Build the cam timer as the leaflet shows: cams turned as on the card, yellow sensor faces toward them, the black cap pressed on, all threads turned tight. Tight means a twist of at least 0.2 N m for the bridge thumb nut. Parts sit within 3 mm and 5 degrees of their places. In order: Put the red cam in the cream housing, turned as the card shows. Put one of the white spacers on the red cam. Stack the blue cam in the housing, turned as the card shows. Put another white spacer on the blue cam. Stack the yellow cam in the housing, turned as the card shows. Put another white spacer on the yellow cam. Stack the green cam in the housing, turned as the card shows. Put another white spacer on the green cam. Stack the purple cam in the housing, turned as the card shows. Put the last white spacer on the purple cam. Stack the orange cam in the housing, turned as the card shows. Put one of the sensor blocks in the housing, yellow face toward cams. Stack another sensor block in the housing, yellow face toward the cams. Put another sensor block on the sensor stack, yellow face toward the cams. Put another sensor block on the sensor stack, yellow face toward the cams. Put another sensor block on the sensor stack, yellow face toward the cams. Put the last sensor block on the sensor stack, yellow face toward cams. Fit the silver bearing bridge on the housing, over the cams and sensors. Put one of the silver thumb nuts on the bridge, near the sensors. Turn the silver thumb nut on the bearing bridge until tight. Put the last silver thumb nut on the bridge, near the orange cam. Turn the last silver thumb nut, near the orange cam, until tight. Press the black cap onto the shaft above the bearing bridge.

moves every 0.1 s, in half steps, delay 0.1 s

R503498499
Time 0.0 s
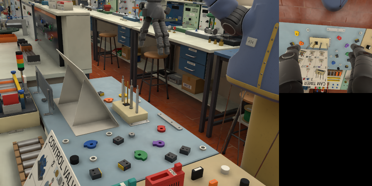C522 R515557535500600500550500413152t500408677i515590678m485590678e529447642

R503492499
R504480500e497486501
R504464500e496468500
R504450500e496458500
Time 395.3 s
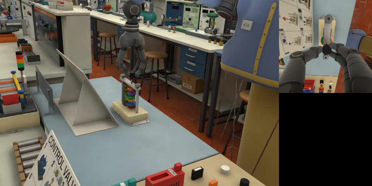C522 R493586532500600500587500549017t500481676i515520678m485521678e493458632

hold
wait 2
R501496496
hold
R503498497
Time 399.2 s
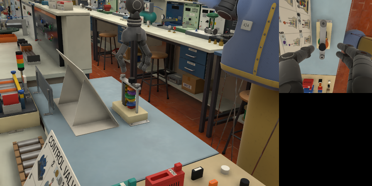C522 R495582537500600500587500549071t500453677i515546678m485547678e496455640

R540454564e526490572
R533466553e521496562
R529476543e518500549
R522484532e512502537
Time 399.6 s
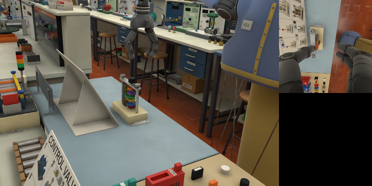C522 R504569553499600499587501549072t500452677i515546678m485547678e502451656

R516488521
R509494510
hold
hold
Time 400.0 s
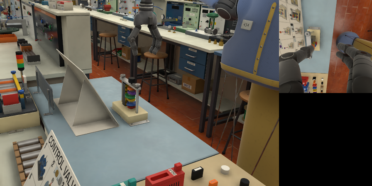C522 R507567558500600500587500549072t500452677i515546678m485547678e504451661

hold
hold
R504496500
hold
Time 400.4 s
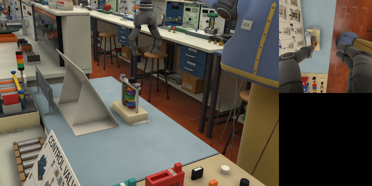C522 R507567558500600500587500549072t500452677i515546678m485547678e504451661

hold
hold
hold
hold
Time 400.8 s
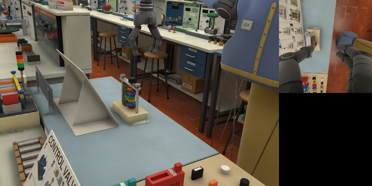C522 R507567558500600500587500549072t500452677i515546678m485547678e504451661

hold
hold
hold
hold
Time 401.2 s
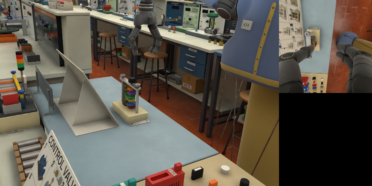C522 R507567558500600500587500549072t500452677i515546678m485547678e504451661

done
